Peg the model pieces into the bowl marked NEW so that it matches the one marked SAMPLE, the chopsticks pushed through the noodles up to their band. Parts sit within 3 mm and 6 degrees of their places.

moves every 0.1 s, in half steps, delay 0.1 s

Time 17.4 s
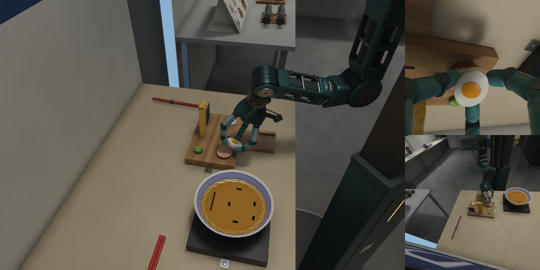C543 R520660414458589480453461421037t500474652i523513652m476514652e601612419

R507498467467568505500i485490493m515489493
R505498468467568505500i486490493m515489493
R505494468467568503500i486489493m515489493
R505490466466568499500i486489493m515489493
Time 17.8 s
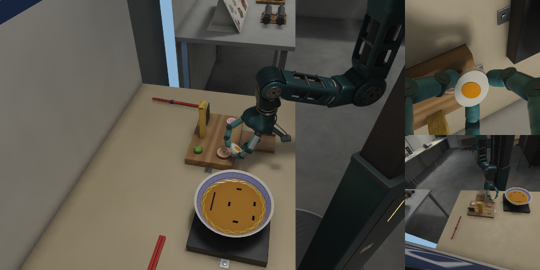C543 R522659406445582485425444466037t500474652i523513652m476514652e604612420

R503484466466570495500i486489493m514489493
R501480466467568493500i486489493m514489493
R499476465469568489500i486489493m514489493
R499470465470568485500i486489493m514489493
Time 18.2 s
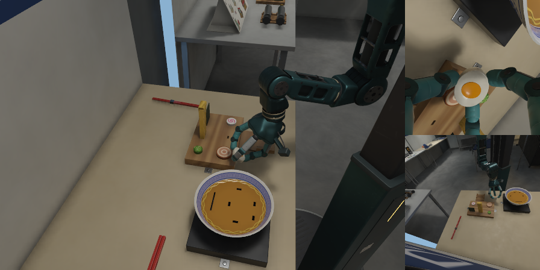C543 R522655399443582495419445522037t500474652i523513652m476514652e603612420

R499466467470568481500i486489493m514489493
R499464467471568479500i486489493m514489493
R497464467473568478500i486489493m514489493
R495464465475568478500i486489493m514489493
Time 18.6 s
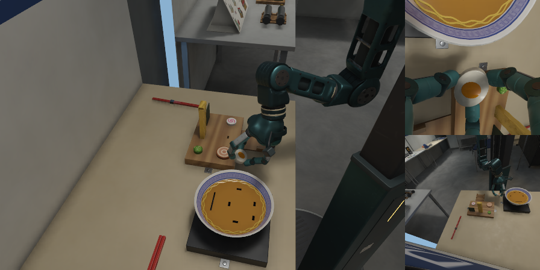C543 R522648392455589503437466570037t500474652i523513652m476514652e596612419

R495468463477570476500i486489493m514489493
R496472459479570477500i486488493m514488493
R494478457479570477500i486488493m514488493
R492486456481570477500i486488493m514488493
